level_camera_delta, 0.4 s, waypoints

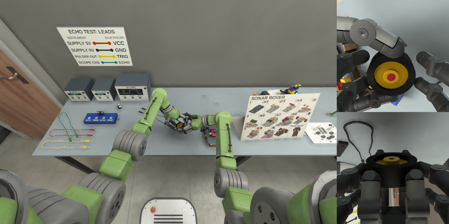R 69 687 444, -82 53 23, -29 -5 -96, 51, tips 19 -34 146, 18 33 147, -18 45 147, -18 -45 147. L 72 705 442, 49 85 -19, -82 52 23, 54, tips 18 35 146, 18 -35 146, -18 -36 147, -18 36 147. Base. Head 0 52. Camera 1599, 0 79 62, 100 0 0

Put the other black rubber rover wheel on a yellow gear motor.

R500500500500500500486t500508499i500489498m500500500r500500500 L496491502500500500504t500502500i500498500m500499500r500501500 B500500500
